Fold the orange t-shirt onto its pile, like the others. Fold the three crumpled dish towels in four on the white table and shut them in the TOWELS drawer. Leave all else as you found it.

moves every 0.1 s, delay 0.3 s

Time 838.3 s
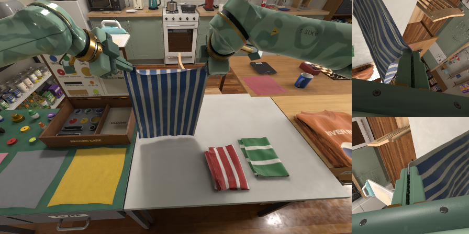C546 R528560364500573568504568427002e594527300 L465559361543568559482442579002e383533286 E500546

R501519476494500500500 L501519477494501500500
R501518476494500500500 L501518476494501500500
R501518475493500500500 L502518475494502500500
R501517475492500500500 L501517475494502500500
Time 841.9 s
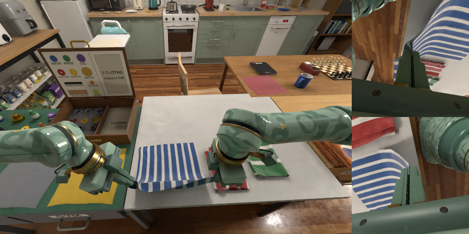C546 R532610291500600495504495400002e604554294 L468609289547588495498506600002e373549273 E500546

R499501513497500500500 L498502512495495503500
R498502516496499500500 L498502516494493503500
R498502518496499500500 L498502517494492503500
R498502517497500500500 L497502517494492503500
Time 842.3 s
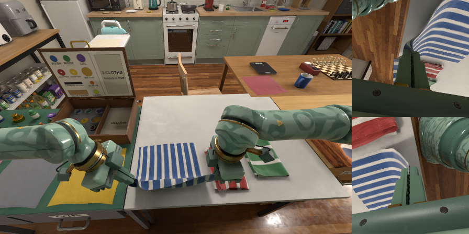C546 R531610294500600493504493400002e604554294 L468609291545589494495509599002e374548274 E500546

R497502517497500500500 L497502516493492504500
R497502517497500500500 L498502516494492504500
R498501514497500500500 L499501513495493503500
R499500509 L498501509496495502500
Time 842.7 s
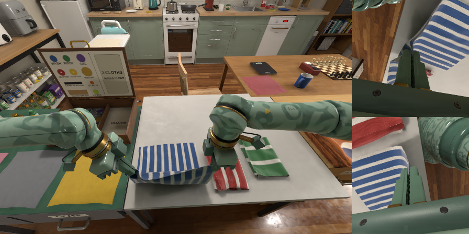C546 R531611301500599488505488401002e602554295 L467610298542590491483518597002e376548278 E500546

R500500504
hold
hold
hold
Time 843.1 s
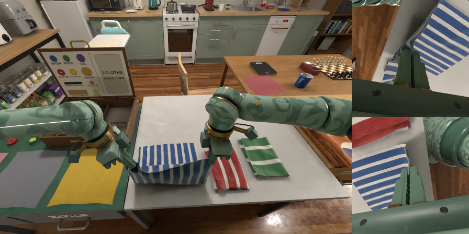C546 R530612306500599485505485401002e599553297 L466611303539591488474524594002e379547281 E500546

R500499500499500500500
hold
hold
R500501499 L500501500
R500506499e500507501 L500506500e500509501
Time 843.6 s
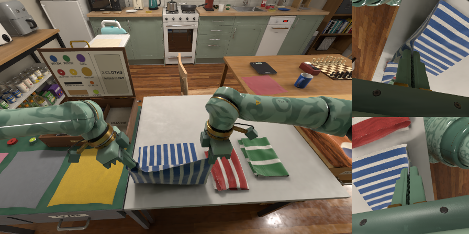C546 R530612307500599484505484401002e599553297 L466611303539591488474523594002e379547282 E500546

R500514499e500517503 L500514500e499521501
R500521500e501526504 L500521500e498530502
R500526501e501530504 L500526500499500500500e498534502
R500528500499500500500e501530504 L501527499e499534502
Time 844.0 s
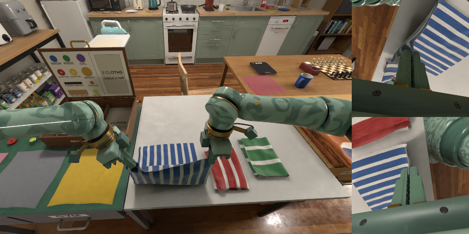C546 R530612307500599484505484401002e599554297 L466612303539591488474523594002e379547282 E500546

R500523499e501527504 L500523499e499529502
R500519499e501524505 L500519500e498525503
R500520499e501525505 L500520500e498526503
R500520500e501525505 L500520500e498526503
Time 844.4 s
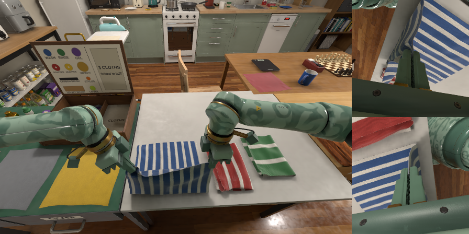C546 R530614303500599483505484401002e600557295 L466613300539591487474524594002e379552279 E500546

R500519499e501525505 L500519499e498525503
R500516499e501523506 L500516499e498524503
R500510499e501519506 L500510499e498521503
R500503500501500500500e500510504 L500503499501500500500
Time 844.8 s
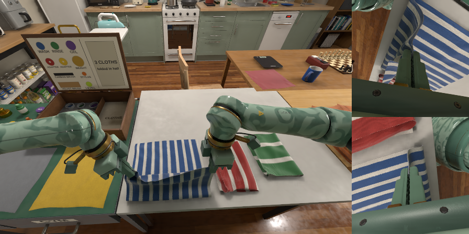C546 R530614300500599483505483402002e600558293 L466613296539591487475524594002e378554276 E500546

hold
hold
hold
hold
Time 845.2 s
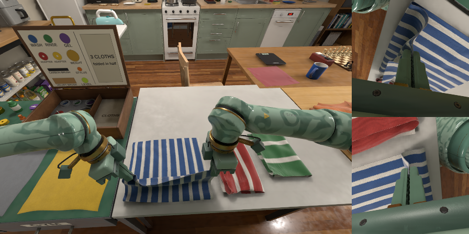C546 R530611296500599484505484401002e601559292 L466610292539591488474524594002e377555274 E500546

hold
hold
hold
hold
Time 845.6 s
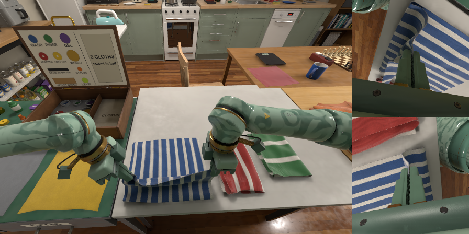C546 R530611296500599484505484401002e601559292 L466610293539591488475523594002e377555274 E500546

R500500502499500500500 L500500503498498501500
R499500506498500500500 L499500507497495502500
R498499510497499500500 L499500511496493504500
R498499512496499500500 L498500514495492505500
R498500514496500500500 L498500515495491505500
